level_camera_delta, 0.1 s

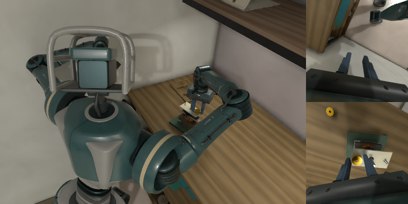R 219 792 940, 0 100 0, -87 0 49, 34. L -224 709 1037, 0 100 0, -75 0 -66, 32. Base. Camera 930, 0 62 78, 100 -1 0

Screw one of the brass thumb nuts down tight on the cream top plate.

R500500500500446500500 L500500500 B500500500
